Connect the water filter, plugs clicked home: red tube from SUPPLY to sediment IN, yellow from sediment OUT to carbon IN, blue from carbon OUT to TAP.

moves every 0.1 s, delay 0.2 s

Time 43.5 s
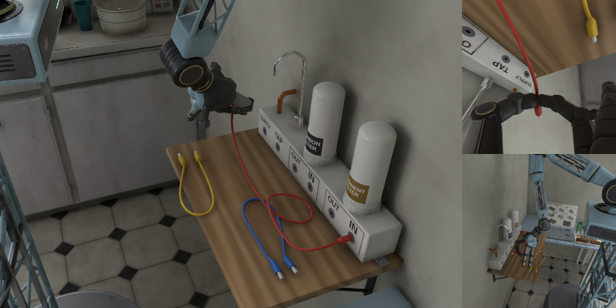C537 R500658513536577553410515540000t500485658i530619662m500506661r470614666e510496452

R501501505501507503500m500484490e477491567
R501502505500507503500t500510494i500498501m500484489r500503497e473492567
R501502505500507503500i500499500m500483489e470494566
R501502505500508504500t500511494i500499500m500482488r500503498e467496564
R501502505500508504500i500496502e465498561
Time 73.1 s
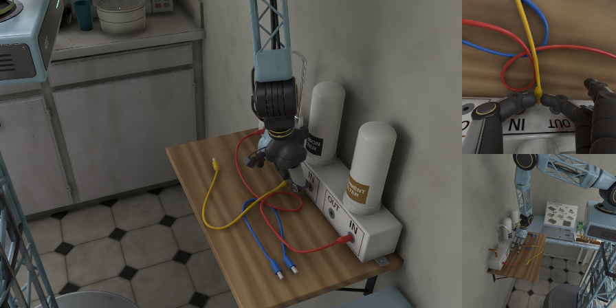C537 R535683472517597519457490590005t500484661i530592677m500512663r470592677e501508495

R498513511i500504498r500504499e497513512
R499515507e499516509
R499513504t500515490i500506498m500478486r500506497
Rt500506493i500509496m500490491r500516491
Rt500497496i500524486m500504496r500522488
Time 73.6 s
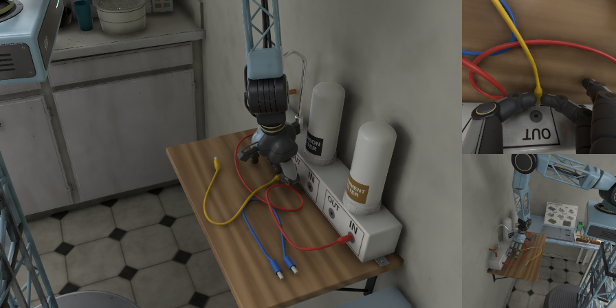C537 R532688481517597519457490590005t500484661i530591677m500512663r470592678e498512501

Rt500493497i500525484m500509497r500526483
Rt500493499i500520486m500510499r500518487
Rt500494500i500512491m500507501r500511491
Rt500497500m500502501
Rt500499500
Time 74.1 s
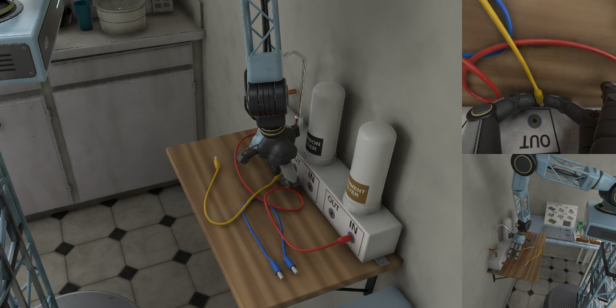C537 R531690481517597519457490590017t500479658i530619662m500519659r470619661e499513501

hold
hold
R498500498499500499500
R493501496498502499500
R488502495497503499500
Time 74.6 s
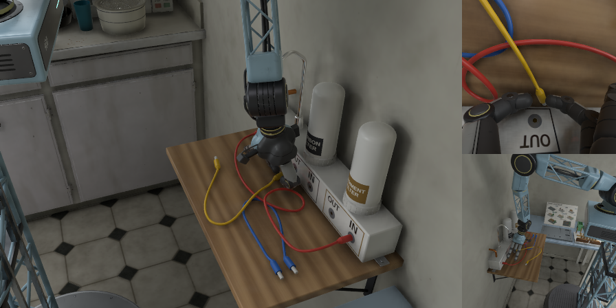C537 R532690481517597519457490590022t500476658i530625657m500521660r470624657e498513502

R486502494497504499500
R487504494498504499500
R491507497
R495508498499501500500
hold
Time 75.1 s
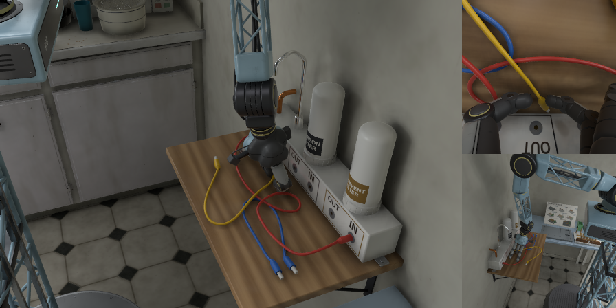C537 R526691478519597514462494592022t500476658i530625657m500521660r470624657e495515507

Rt500503501m500496500
Rt500504501m500495500
hold
Rm500495500
Rt500502502m500496501
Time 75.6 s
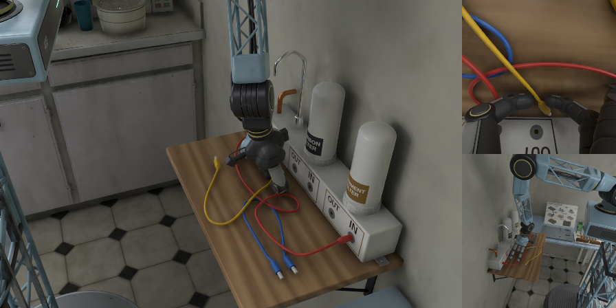C537 R525692477520597513462496593016t500479656i530625657m500519660r470624657e495516509

Rm500496501
Rt500502501m500496500
Rt500503501m500499500
Rt500503501m500501500
Rt500503501
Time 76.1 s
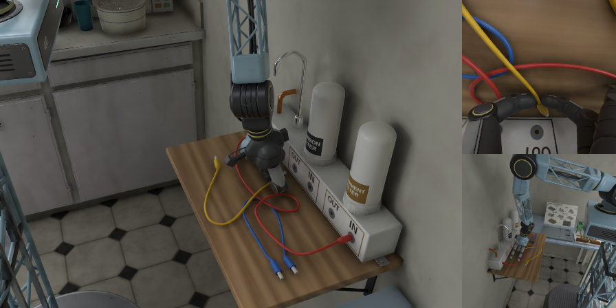C537 R525692477520597512463496593008t500482657i530625657m500513660r470624657e495516509

Rt500503501
Rt500503501
Rt500503501
R499504502t500503501
Rt500503501
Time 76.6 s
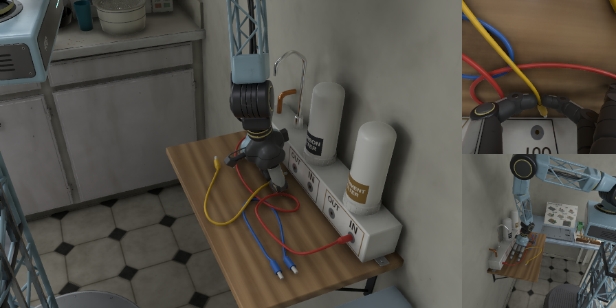C537 R525692477520597512463496593006t500485657i530625657m500514660r470624657e495516509

Rt500503501
Rt500503501
hold
Rt500503501
Rt500502499i500499501m500493497r500499501
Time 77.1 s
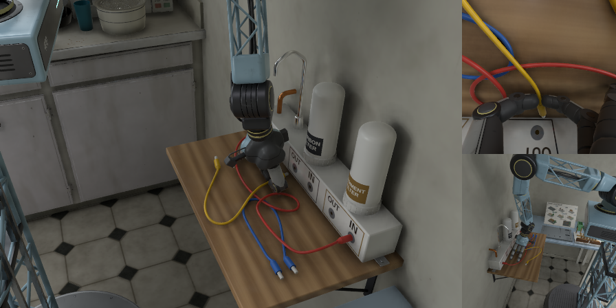C537 R525692477520597512463496593003t500488657i530625657m500514660r470624657e495516508

Rt500511493i500496503m500478487r500495505
Rt500519486i500493506m500467475r500493506
Rt500521485i500492506m500466473r500492506
Rt500521486m500468474r500492506
Ri500492506r500492506
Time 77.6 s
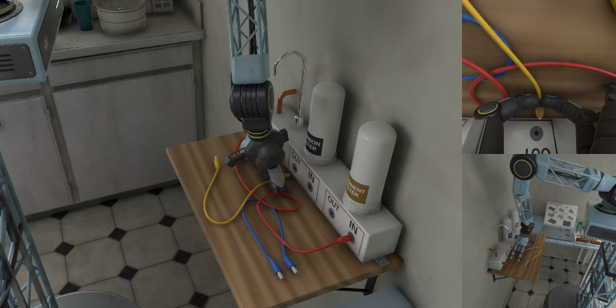C537 R525692478519597513462495593000t500490655i530623659m500510658r470621661e495517508

Rr500492505
Ri500492506m500468475r500492505
Rr500492505
Rr500492505
Ri500492506r500492505
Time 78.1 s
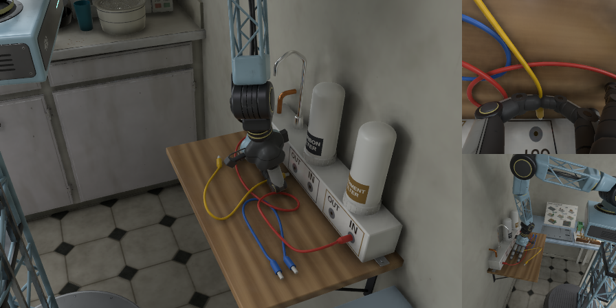C537 R525692478519597514463494593000t500492655i530621660m500509657r470608670e496517507

Rr500495503
hold
Rt500520486r500498501
hold
hold
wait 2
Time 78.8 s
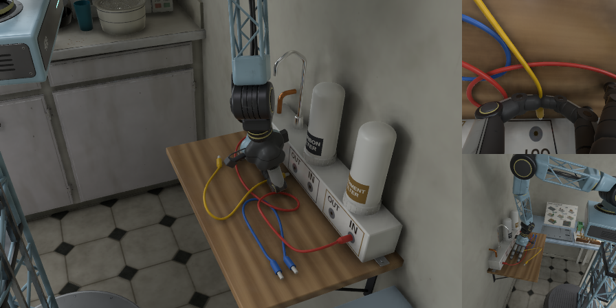C537 R525692478519597514463493593000t500492655i530620661m500509657r470601674e496516507

Ri500492506m500467474
hold
hold
hold
hold
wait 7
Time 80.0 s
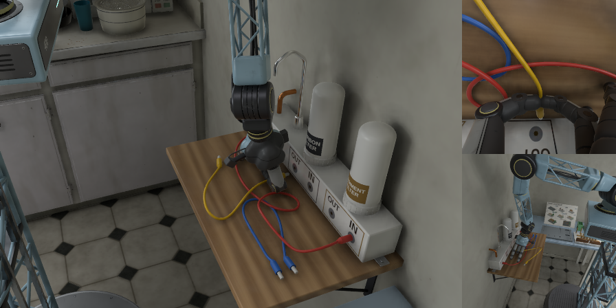C537 R525692478519597515463493593000t500492655i530619661m500509658r470601674e496516507

hold
hold
hold
hold
hold
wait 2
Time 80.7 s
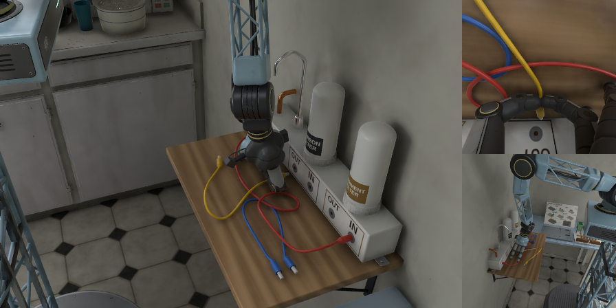C537 R525692478519597515463493593000t500492655i530619661m500509658r470601674e496516507

hold
hold
hold
hold
hold
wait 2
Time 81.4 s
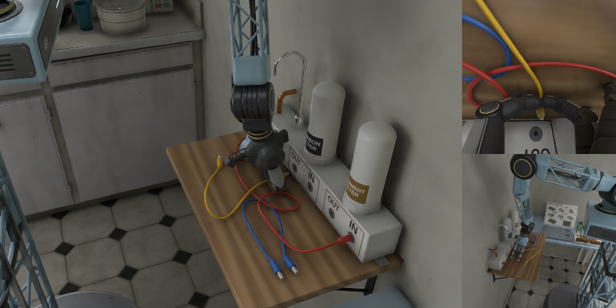C537 R525692478519597515463493593000t500492655i530619661m500509658r470601674e496516507

hold
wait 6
R500493500e493496509
R500482500e491484508
R500469500499500499500i500492506e490471503
R500462498t500518488i500492505m500470478r500497501e492462495
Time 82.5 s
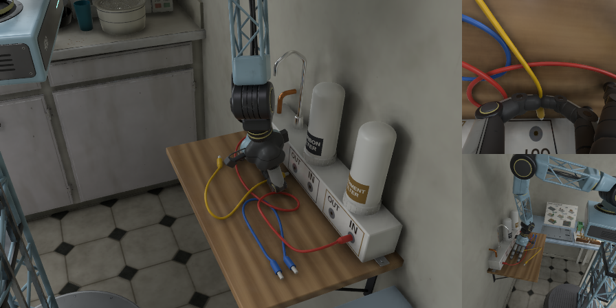C537 R525692478519597514463493593000t500492655i530617663m500509658r470600674e496516507

R500462489501500500500t500515491i500492505m500474482r500494503e498462484
R501469479502501501500t500512493i500492505m500478486e505468474
R503484464503501502500t500513492i500492505m500477485e516485464
R504499455504501503500t500516490i500491504m500473481r500500499e524501458
R506509458504501502500t500518488i500493503m500470478
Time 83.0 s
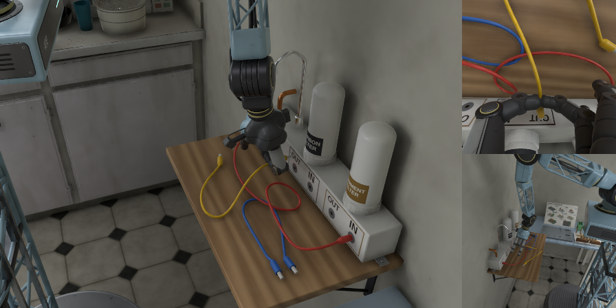C537 R525675474520597515463493593000t500492655i530605671m500509658r470595677e494500503

R508513471503500501500t500520486i500495502m500467474
R509516486502500501500i500497502r500499500
R511517497t500517488i500494503m500471478r500495502
R511518502t500514491i500491504m500475483r500491503
R510515503t500511493i500494502m500479487r500492503
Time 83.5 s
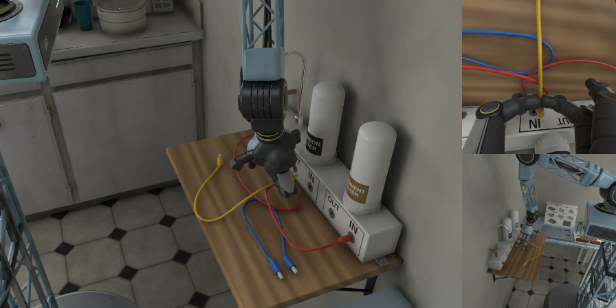C537 R529678458517596520464487592000t500492656i530595676m500509659r470594676e504504487

R506509502t500509495m500483490r500498501
Ri500502499r500504499
Ri500505498r500506498
R500500500t500510494i500505498m500482489r500505498
Ri500504498e499502503
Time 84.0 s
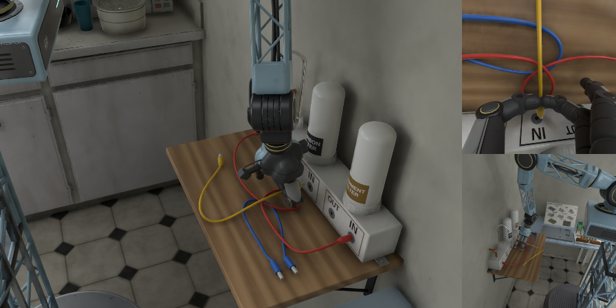C537 R532685459517596520464487592000t500492656i530588679m500509659r470588679e506509485

Rr500502499
Rr500502499
Ri500501500
hold
hold
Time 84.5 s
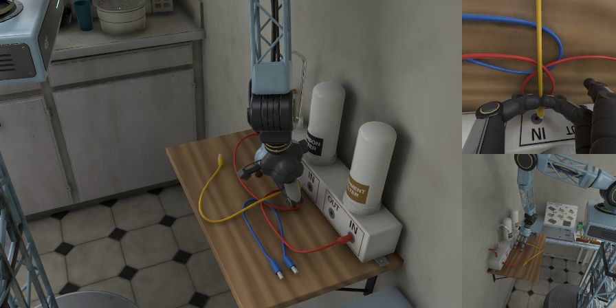C537 R532685459517596520464487592000t500492657i530594676m500509660r470593677e506510486

hold
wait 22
R502500496
R504500493
R504500493
R503500496
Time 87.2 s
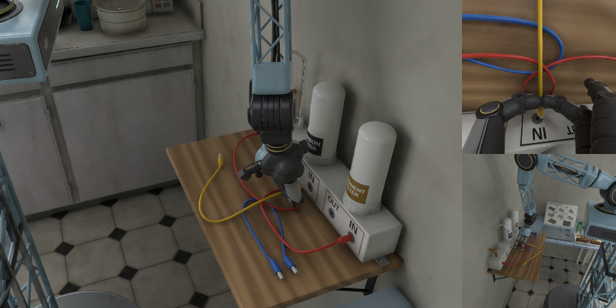C537 R533685458517596520464487592000t500492657i530594677m500509660r470594676e506510485

R501500499
hold
hold
hold
hold
hold
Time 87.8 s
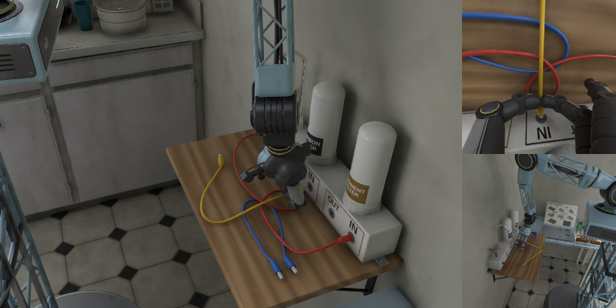C537 R534685457517596520464487592000t500492657i530594677m500509660r470594676e506510483

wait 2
R502500501
R504501502
R505502502
R504502502
R503502503500499500500
R502502504500497500500
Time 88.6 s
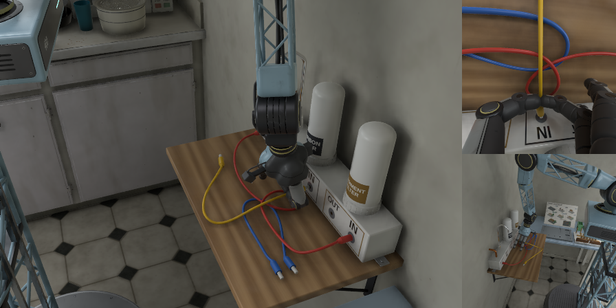C537 R535685458517596520464487592000t500492657i530594677m500509660r470594676e507510483

R500502504500496500500
R499502504501495500500
R499501504e499503505
R499501502500498500500e499502504
Re499501503
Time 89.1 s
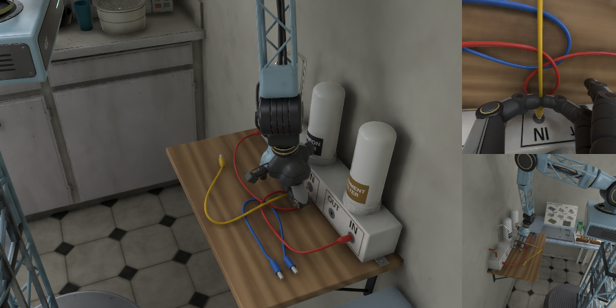C537 R536686459516596521460486591000t500492657i530594677m500509660r470594676e507511483

hold
R500500500
hold
hold
R503499501
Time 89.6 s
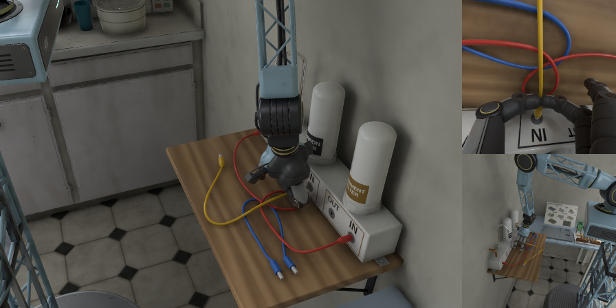C537 R536686460516596522458486590000t500492657i530594677m500509660r470594676e507512484

R506499501
R509499502t500513492m500478485
R510499504t500515490m500475482
R512500505t500517488m500472479
R512500506t500519486m500469475
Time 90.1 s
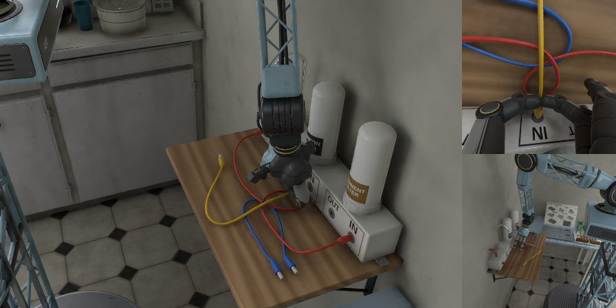C537 R537686460516596522458486590000t500492657i530594677m500509660r470594676e507511484

R515499507t500521484m500466472
R517499508t500522484m500465471
R517498508
hold
R516497508
